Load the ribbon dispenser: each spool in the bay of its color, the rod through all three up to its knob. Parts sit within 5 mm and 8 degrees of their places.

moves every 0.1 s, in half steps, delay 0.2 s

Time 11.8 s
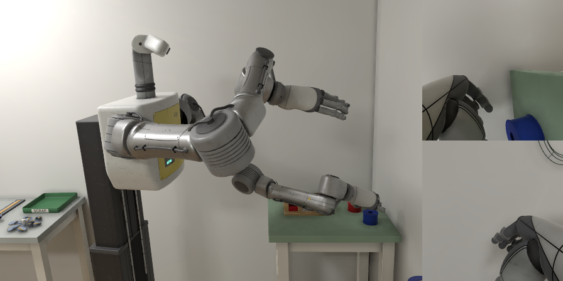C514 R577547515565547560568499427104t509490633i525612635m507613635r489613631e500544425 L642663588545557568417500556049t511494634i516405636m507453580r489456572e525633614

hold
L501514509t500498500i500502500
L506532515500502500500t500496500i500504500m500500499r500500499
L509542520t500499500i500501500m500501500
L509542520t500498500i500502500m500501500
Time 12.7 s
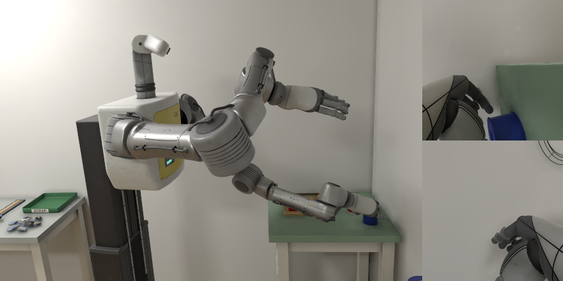C514 R577547515565547560568499427104t509490633i525612635m507613635r489613631e500544425 L645675593546557568417499556042t512490634i516410636m507453580r489456571e526633614

Li500505500m500500501
Lt501497500i500505500
L498498501t500502500i500501500
L498492501499498498500t500494500i501508499m500500499
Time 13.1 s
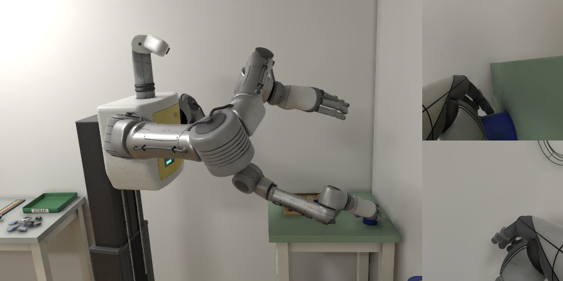C514 R577547515565546560568499427104t509490633i525612635m507613635r489613631e500544425 L646676594546557568417500556037t512487634i516415636m507453579r489456571e526632614

L495470503493494497500t501485498i502516497m500500497r500500497
L492448506488490493500t501478497i502521496
L485450513482482491500t501479497m500500497r500500497
L479464519478478488500t501477497i501522496m500500497r500500497
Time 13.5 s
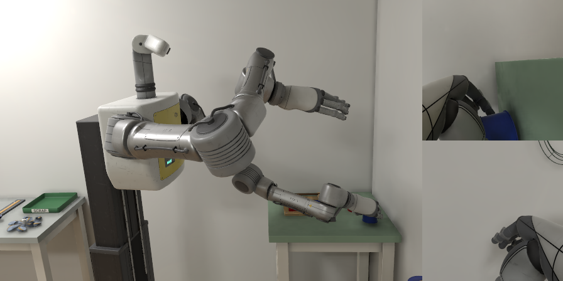C514 R577547515565547560568499427104t509490633i525612635m507613635r489613631e500544425 L645671595545560567415504553034t513486634i517418635m507453577r489456569e525633615

L479472522475476488500t502478497m500500497r500500497
L477478523475476488500t501477497m500500497r500500497
L477476523476474490500t502477496m500500497r500499497e485510503
L475478524476474490500t501477496m500500497r500499497e486510500
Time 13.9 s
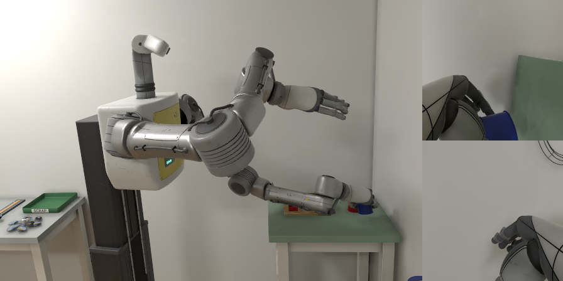C514 R577547515565547560568499427104t509490633i525612635m507613635r489613631e500544425 L641665599539568562409520536034t513486634i516418635m507453573r489456565e520636616

L475476524475476488500t501477496i503521495m500500497r500499497
L475476524475476488500t501478496m500500497r500499498
L475478524475476488500t501478496m500499498
L477478523475476488500t501477496m500499498r500498499
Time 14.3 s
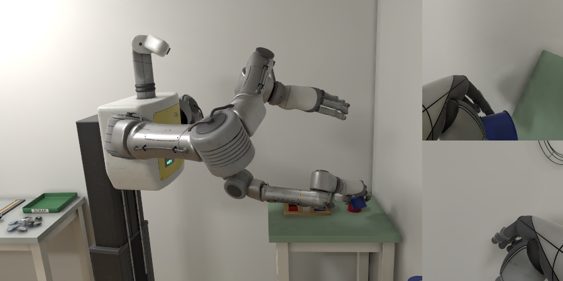C514 R577547515565547560568499427104t509490633i525612635m507613635r489613631e500545425 L635661604534577554406532513034t513486634i516418635m507453569r489455561e515639617

L475480524476474490500t501477497
L475480524476474490500t501477497
L475484524475476488500t501477497
L474486522475476488500t501477497e489506502
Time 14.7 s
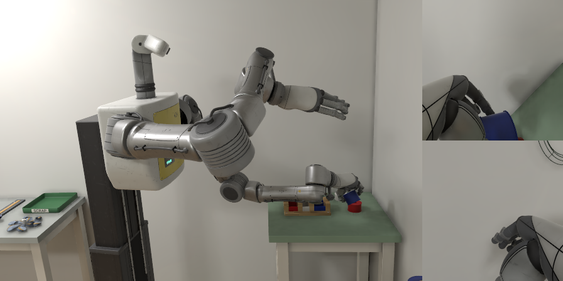C514 R577547515565547560568499427104t509490633i525612635m507613635r489613631e500545425 L630657609532584545409540489035t513486634i516419635m507452568r489453560e511642615

L475486524475476488500t501477497e495502513
L476486526476474490500t501477496e494502509
L475488524476474490500t501477496e493502507
L474490522475476488500t501477496e492502513
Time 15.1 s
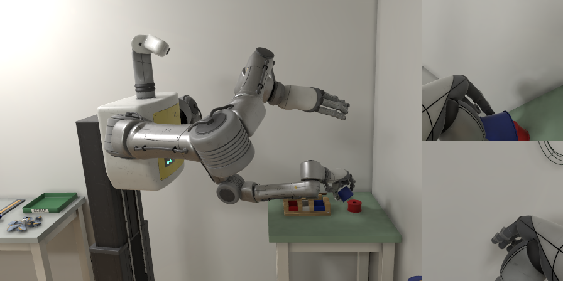C514 R577547515565547560568499427104t509490633i525612635m507613635r489613631e500545425 L625655613532588534417544465035t513486634i516419635m507452567r489453560e508644616

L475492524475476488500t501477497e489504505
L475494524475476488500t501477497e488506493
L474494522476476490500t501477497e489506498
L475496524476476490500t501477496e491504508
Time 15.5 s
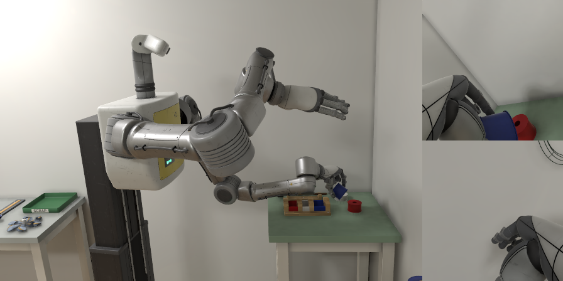C514 R577547515565547560568499427104t509490633i525612635m507613635r489613631e500545425 L621654618535591522429542443035t513486634i516419635m507452567r489453560e504645618

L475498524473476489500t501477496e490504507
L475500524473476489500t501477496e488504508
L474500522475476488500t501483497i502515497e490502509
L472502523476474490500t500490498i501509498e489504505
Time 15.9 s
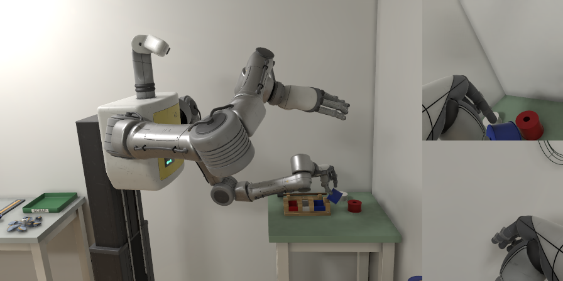C514 R577547515565547560568499427104t509490633i525612635m507613635r489613631e500545425 L616653622540591511444534424006t516467631i518438631m507452567r489453560e501646620

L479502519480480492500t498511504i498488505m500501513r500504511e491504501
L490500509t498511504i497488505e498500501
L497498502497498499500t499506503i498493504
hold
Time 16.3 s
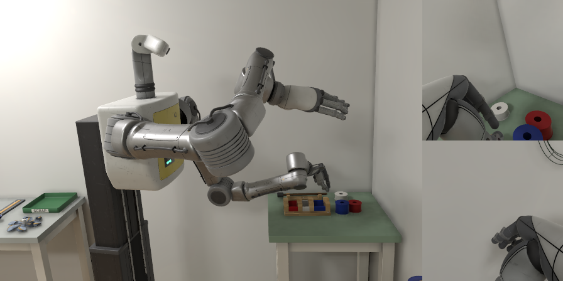C514 R577547515565547560568499427104t509490633i525612635m507613635r489613631e500545425 L612654626545589504457525413010t515469634i517432635m507453578r489457569e498647621

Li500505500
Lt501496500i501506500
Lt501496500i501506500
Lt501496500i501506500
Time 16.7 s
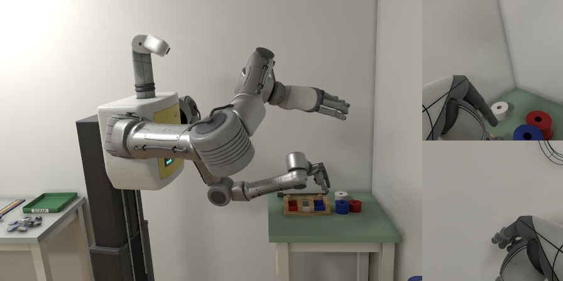C514 R577547515565547560568499427104t509490633i525612635m507613635r489613631e500545425 L612654626544590504457525413007t516467634i517436636m507453580r489457571e498647621

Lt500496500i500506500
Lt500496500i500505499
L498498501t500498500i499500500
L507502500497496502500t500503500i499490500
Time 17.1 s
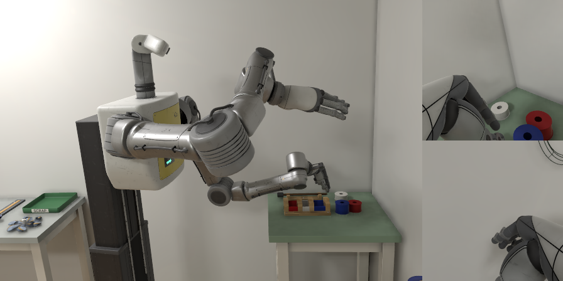C514 R577547515565547560568499427104t509490633i525612635m507613635r489613631e500545425 L612654626544590504457525413000t516462634i518443636m507453580r489457571e498647621

L519510499492492506500t499507500i499486500
L531514499487488509500t499510500i499486499e548482489
L536518500483486511500t498511500i499488500e557476491
L538518499483486511500t498511500i499488500e558472492
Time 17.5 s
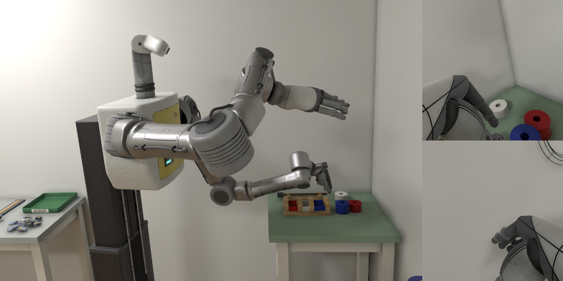C514 R577547515565547560568499427104t509490633i525612635m507613635r489613631e500545425 L616656625541591501461518410010t516468634i517431635m507453580r489457571e504645619

L535518498483486511500t498511500i499489500e555470489
L532514500485488510500t498511500i500489500
L526510499488490508500t500499500i500501500
L513504498492494506500t500499500i500501500
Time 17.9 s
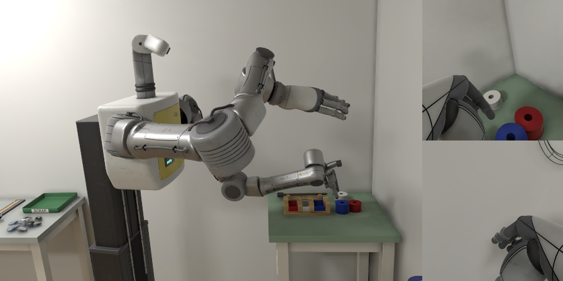C514 R577547515565547560568499427104t509490633i525612635m507613635r489613631e500544425 L624661625533594493469504405031t513482634i516417635m507453580r489457571e515640616

Lt500501500i500499500
L497498499t499507500i500493500
Lt498510500i500490500
Lt498510500i500490500
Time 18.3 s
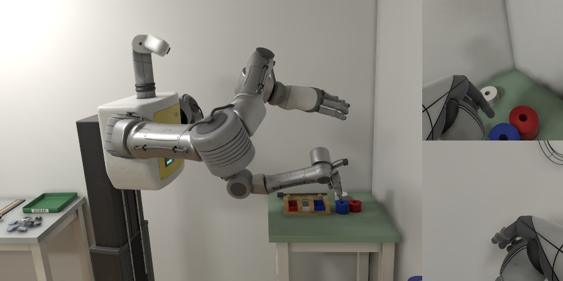C514 R577547515565547560568499427104t509490633i525612635m507613635r489613631e500544425 L626662625531595491472500404033t513483634i516415635m507453580r489457571e518638615

Li500494500
hold
hold
hold
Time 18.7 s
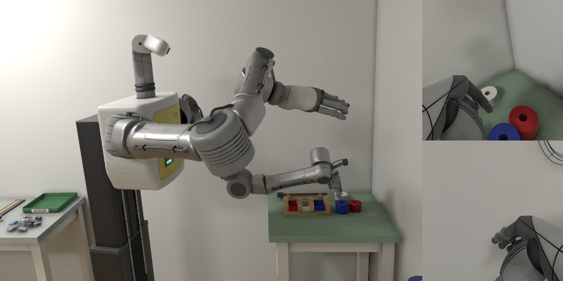C514 R577547515565547560568499427104t509490633i525612635m507613635r489613631e500544425 L626662625531595491472500404048t511493634i516406635m507453580r489457571e518638615

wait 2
L500512500i500501500
L503526501t500499500i500502500
L503532498t500492500i501509500m500500498r500499498
L503532498t500499500i500502500m500501500r500499500
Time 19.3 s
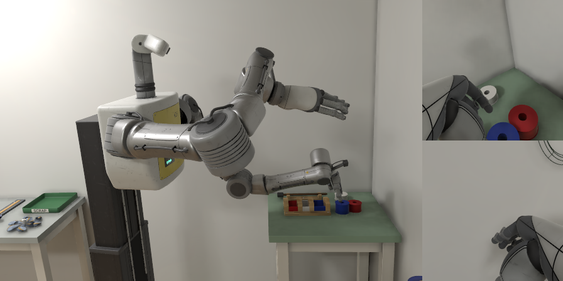C514 R577547515565547560568499427104t509490633i525612635m507613635r489613631e500544425 L626665625531595491472500404047t511493634i516407635m507453580r489457571e518638615

L502532499501498497500i500501500r500500501
L502528499t500501500i500497500m500500501
L502516499
hold
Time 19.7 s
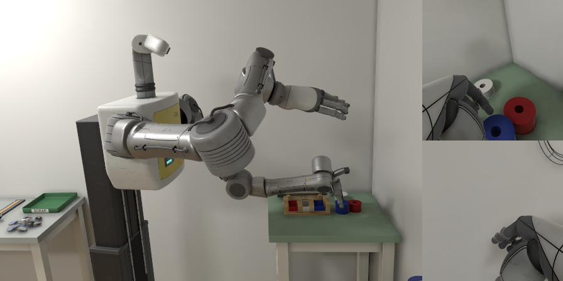C514 R577547515565547560568499427104t509490633i525612635m507613635r489613631e500544425 L627672624532594491473500404043t512491634i516410636m507453580r489457571e517638614

hold
Lt500501500i500501500
Lt500498500i499505500
hold
Li500505500
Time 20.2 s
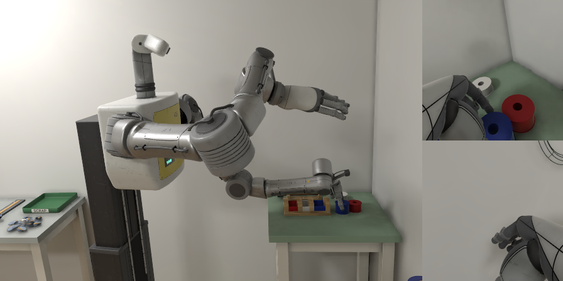C514 R577547515565547560568499427104t509490633i525612635m507613635r489613631e500544425 L628673624532594491473500404043t512490634i516410636m507453580r489457572e517638614

Li500505500
Lt500499500i500505500
Li500506500
Lt499502500i500501500
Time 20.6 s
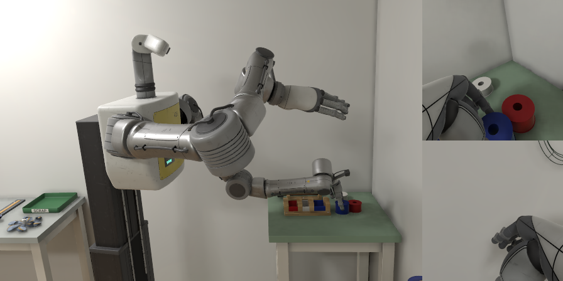C514 R577547515565547560568499427104t509490633i525612635m507613635r489613631e500544425 L628673624532594491473500404038t512489634i516416636m507453580r489457572e517638614

Lt500493500i501508499m500500499r500500499
Lt501484498i502515497m500500496r500500497
Lt501479497i503521495
Lt501480497m500500497r500500497
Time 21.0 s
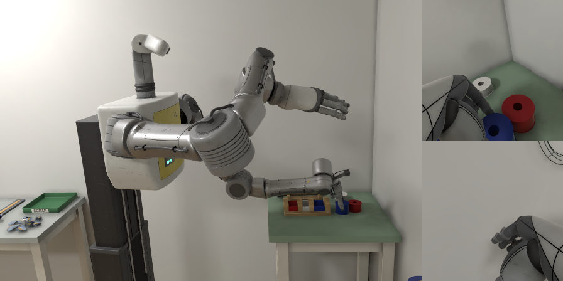C514 R577547515565547560568499427104t509490633i525612635m507613635r489613631e500544425 L628673624532594491473500404036t512488634i516419635m507453579r489457570e517638614

Lt501478497i502522495m500500497r500500497
L497494499t501477497m500500497r500500497
L498490497t502478497m500500497r500500497
L496488476t501477497m500500497r500499497
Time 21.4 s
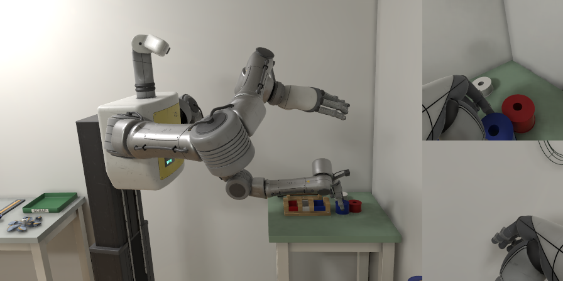C514 R577547515565547560568499427104t509490633i525612635m507613635r489613631e500544425 L628672624532594491473500404035t512488634i517420635m507453574r489457566e517638614

L495488453t501477497m500500497r500499497e510494491
L496492437t501478497m500500497r500499497e513492494
L495498436t501478497m500500497e513492484
L496504445t501478497m500499498r500499498e512492485
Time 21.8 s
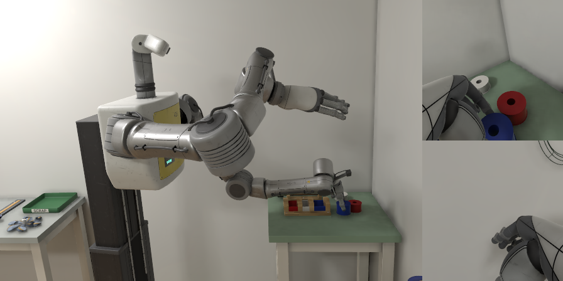C514 R577547515565547560568499427104t509490633i525612635m507613635r489613631e500544425 L627671616532594492473501404035t512488634i516420635m507453570r489456562e518638612

L496506459t501477497m500499498e512492497
L497506481t501477497m500499499r500498499e509494503
L497504495t501483498i502517497
Lt500494500i500506500r500501500
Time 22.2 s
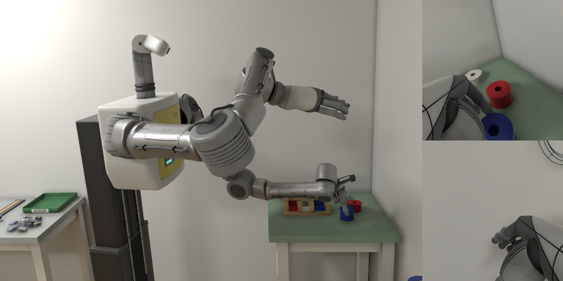C514 R577547515565547560568499427104t509490633i525612635m507613635r489613631e500544425 L627672607532594492473501404036t512488634i516420635m507452568r489454560e519637611

Lt500501500i500499500m500501501
L498498501
Lt500501500
Li500499500
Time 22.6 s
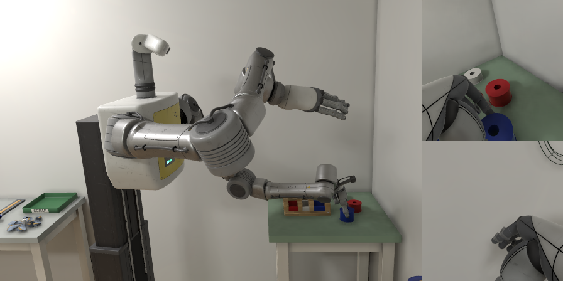C514 R577547515565547560568499427104t509490633i525612635m507613635r489613631e500544425 L627673607532594491473500404038t512490634i516418635m507452569r489455561e519637611

Lt500503500i500498500
Lt499504500i500496500
Lt500502500i500496500m500500502r500500502
Lt500499500i500494500m500500506r500501506
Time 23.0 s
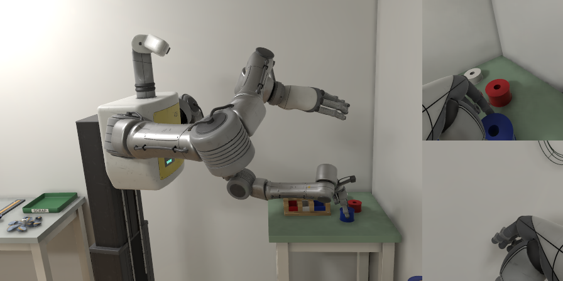C514 R577547515565547560568499427104t509490633i525612635m507613635r489613631e500544425 L627673607532594491473500404042t512492634i516416635m507453569r489455560e519637611

L497494499t500499500i500494500m500500507
L497468499500502500500t499503500i500492500m500500507r500501506
L497444499502504503500t500503500m500500505r500500505
L499446498512512507500t500501500m500500504r500500504
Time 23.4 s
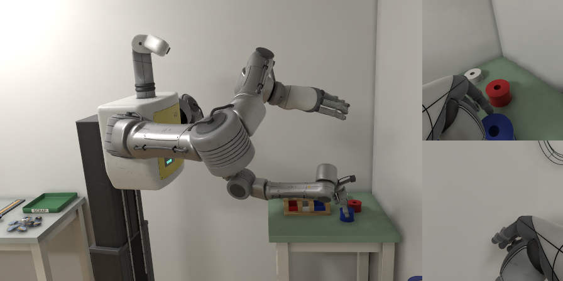C514 R577547515565547560568499427104t509490633i525612635m507613635r489613631e500544425 L627670607532594491472500404046t511493634i516408635m507453576r489456567e519637611

L500464493519520511500
L500480493523524513500
L500490493523526513500
L499496491523526513500
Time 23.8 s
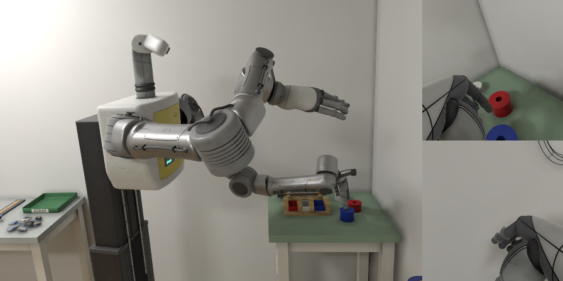C514 R577547515565547560568499427104t509490633i525612635m507613635r489613631e500544425 L627662606524597499460510409049t511494634i516405635m507453580r489456571e523635613

L499494491523526513500
L498494494523526513500
L497496492523526513500
L499496491523526513500
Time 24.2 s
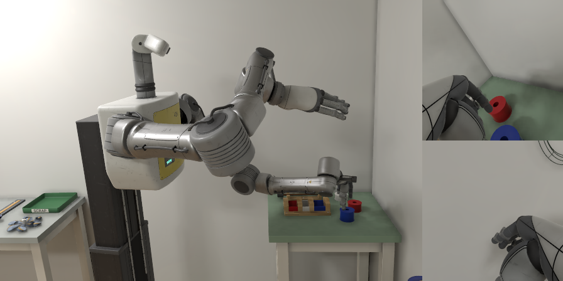C514 R577547515565547560568499427104t509490633i525612635m507613635r489613631e500544425 L626661605516598513442520421049t511494634i516405635m507453580r489456571e524633615

L499496491523526513500
L497496492523526513500e512490514
L497498492523526513500e512490514
L497498492523526513500e511490512
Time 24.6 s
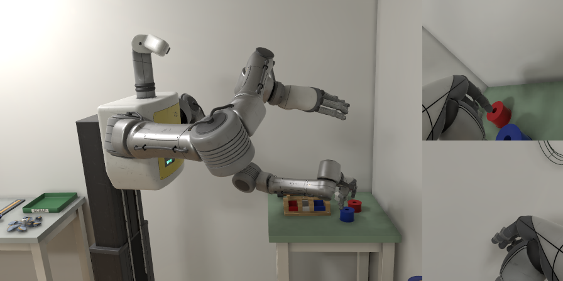C514 R577547515565547560568499427104t509490633i525612635m507613635r489613631e500544425 L626661603510595529426526439049t511494634i516405635m507453580r489456571e526632618

L496500491523526513500
L497500492523526513500
L497500492523526513500
L494500492523526513500
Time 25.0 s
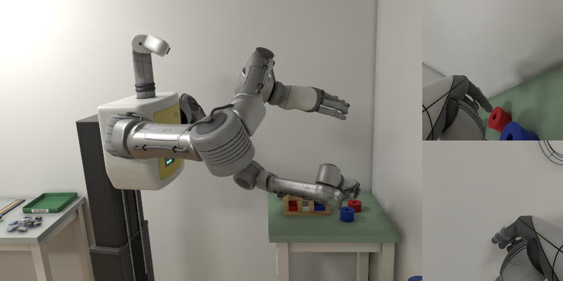C514 R577547515565547560568499427104t509490633i525612635m507613635r489613631e500544425 L626661602508589544413527460049t511494634i516405635m507453580r489456571e527630620

L496502493523526513500
L497502492523526513500
L497502492522524514500
L494502492522526514500
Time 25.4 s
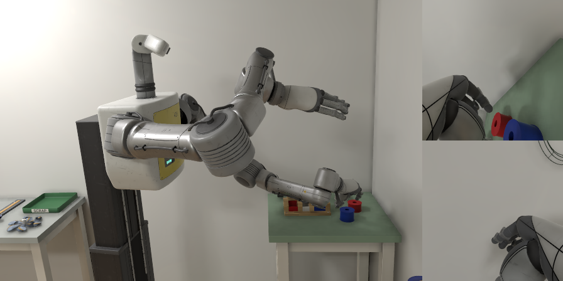C514 R577547515565547560568499427104t509490633i525612635m507613635r489613631e500544425 L626662601509581558404523482049t511494634i516405635m507453580r489456571e528629623

L494504492523526513500
L496504493523526513500
L496504493523526513500
L496504493523526513500
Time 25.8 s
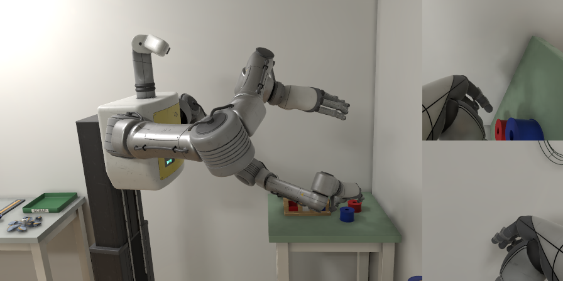C514 R577547515565547560568499427104t509490633i525612635m507613635r489613631e500544425 L625662600513570570401514504049t511494634i516405635m507453580r489456571e529628625

L494504494522524512500
L495504496517520510500
L495502496513516508500
L496500498508508504500
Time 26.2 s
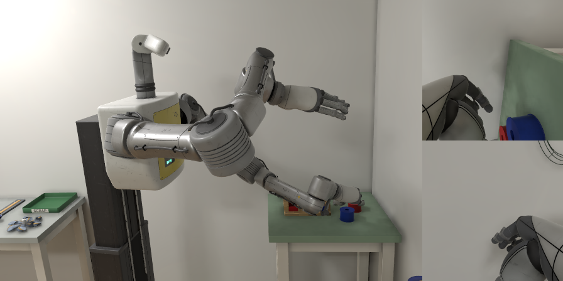C514 R577547515565547560568499427104t509490633i525612635m507613635r489613631e500544425 L625663599521560577403503523049t511494634i516405635m507453580r489456571e529627628

L497498499
hold
hold
L500514507500500500500i500502500
L503532515t501497500i500504500e500500500
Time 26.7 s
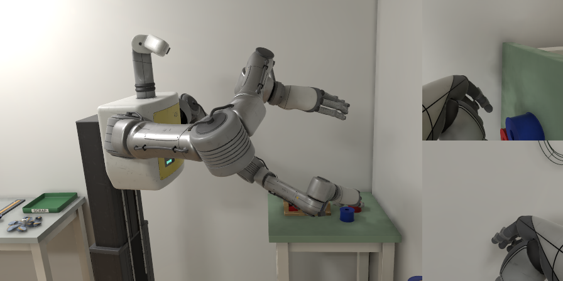C514 R577547515565547560568499427104t509490633i525612635m507613635r489613631e500544425 L625663598522558579404500527049t511494634i516405635m507453580r489456571e529627629

L502542518
L502542518t501497500i500504500
L501540516t501497500i500505500
L501534516t501497500i500505500
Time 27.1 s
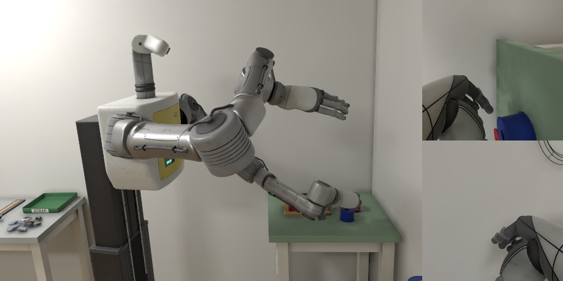C514 R577547515565547560568499427104t509490633i525612635m507613635r489613631e500544425 L626671601522557579404500527045t512492634i516409635m507453580r489456571e528628629

L500520510t501497500i500505500
Lt500497500i500505500
Li500505500
Lt500497500i500501500
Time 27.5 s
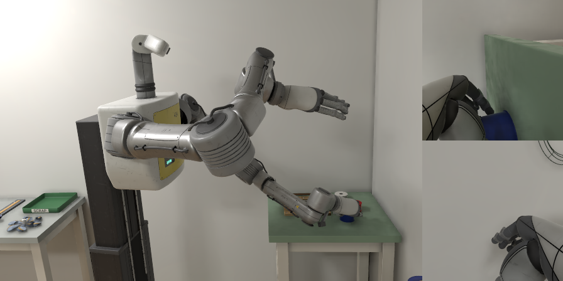C514 R577547515565547560568499427104t509490633i525612635m507613635r489613631e500544425 L626676604522557579404500527038t512488634i516415635m507453580r489456571e528629629

L498498501i501504500
L497492502t500489499i501513498m500500498r500500498
L495468503495496496500t501481498i502521496m500500497r500500497
L494446506487488492500t501479497i502521495m500500496r500500497
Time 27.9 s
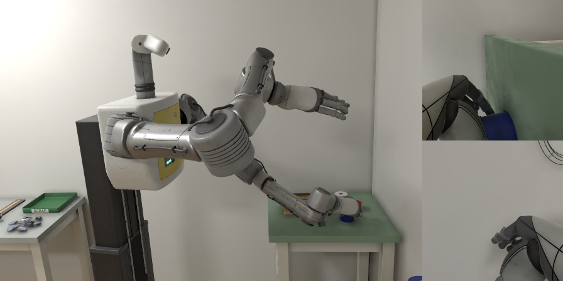C514 R577547515565547560568499427104t509490633i525612635m507613635r489613631e500545425 L626676604522558579404500527036t512487634i517417635m507453579r489456570e527629629

L491444511482482488500t501477497i502522496m500500497r500500497
L487454516477478484500t501477497m500500497r500500497e496498512
L486460519474478484500t501477497m500500497r500500497
L486464522474476484500t501477496i502521495m500500497r500499497
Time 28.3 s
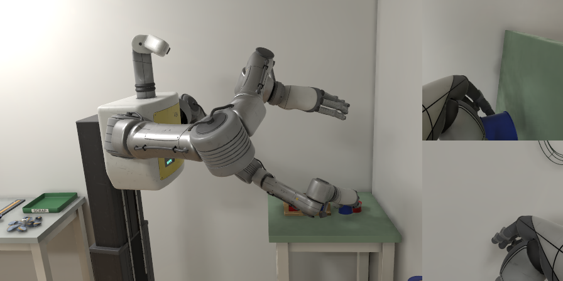C514 R577547515565546560568499427104t509490633i525612635m507613635r489613631e500544425 L625666606519566573402511515035t512487634i516419635m507453575r489456566e526628633

L486464522476476482500t501477496m500500497r500499497
L485462520476476482500t501477496m500500497r500499497
L483464521476476482500t502477496m500500497
L483466521476476482500t502477496m500499497r500499498
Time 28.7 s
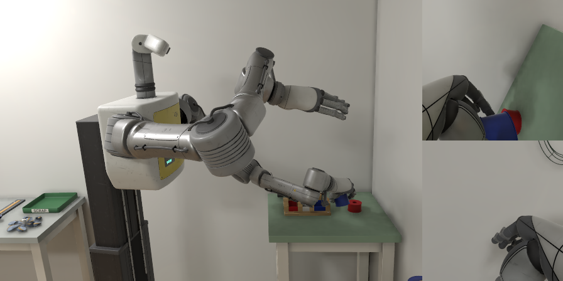C514 R577547515565547560568499427104t509490633i525612635m507613635r489613631e500544425 L622659610516577561403525494035t512487634i516419635m507453571r489455562e523630636

L483468521477476484500t501477496
L485470520475476485500t501477497m500499499r500499499
L485474520474476484500t501477497
L483478521476478482500t501477497
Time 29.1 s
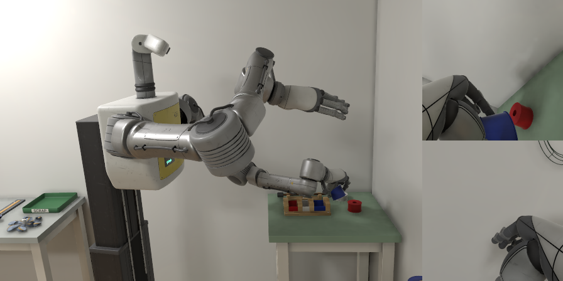C514 R577547515565547560568499427104t509490633i525612635m507613635r489613631e500544425 L619653614516586549410533472035t513487634i516419635m507452568r489454560e519633636

L483480521476478482500t501477496
L483484521476476482500t501477496
L485488520476476482500t501477497e487510495
L483490518474476484500t501477497
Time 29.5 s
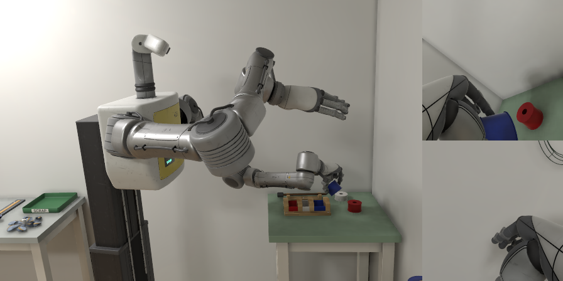C514 R577547515565547560568499427104t509490633i525612635m507613635r489613631e500544425 L616649618521592534421536451035t512487634i516419635m507452568r489454560e515636636

L483494521475476485500t501477497
L483498521477476484500t501477496
L482502520476476482500t501477496
L482504520474478484500t501477497
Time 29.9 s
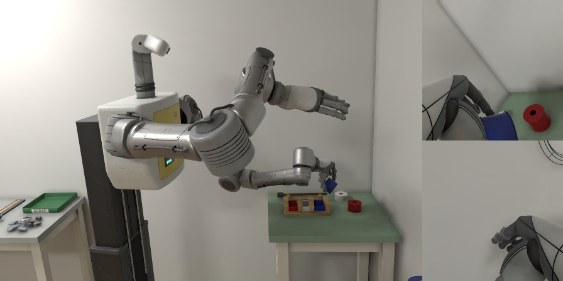C514 R577547515565547560568499427104t509490633i525612635m507613635r489613631e500544425 L613648622527594521436534431035t512487634i516419635m507452568r489454560e510639635

L482506520474478484500t501477497
L483508521476476482500t501477497
L482510520476476482500t501477497
R497498499 L482512520476476482500t501477496
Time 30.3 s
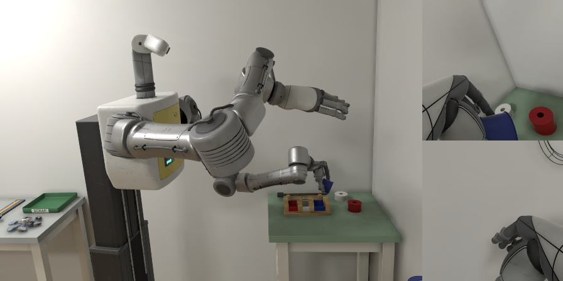C514 R577547515565547560568499427104t509490633i525612635m507613635r489613631e500544425 L610650626537593508453526415035t512487634i516419635m507452568r489454560e503643632

L482512520474476484500t501477496e477514487
L482512520474476484500t501477497e476512490
L483512518476478482500t501477497e476512482
L482514520477478484500t501477497e475512481
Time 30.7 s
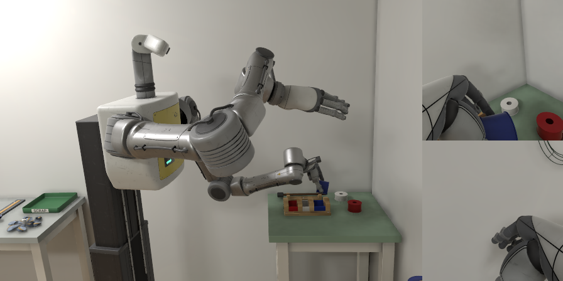C514 R577547515565547560568499427104t509490633i525612635m507613635r489613631e500545425 L607653629548588498472513405035t512487634i516419635m507452568r489454560e497646629

L483518514482482488500t501477497
L490518509487486492500t501477496
L493512504t501477496
L497502502499498498500t500477497
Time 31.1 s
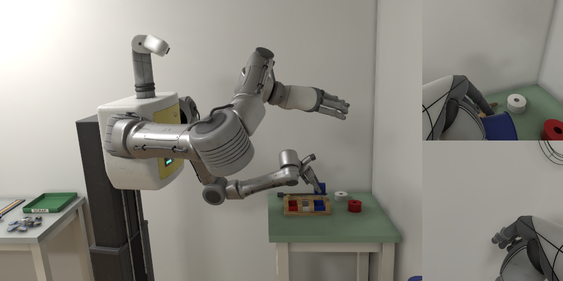C514 R577547515565547560568499427104t509490633i525612635m507613635r489613631e500544425 L604656633556582492485501401035t512487634i516419635m507452568r489454560e492649626

Lt500477497
Lt500477497
L497500499t500477496
L496508501499500498500t500477496
L495518503498498497500t500477496
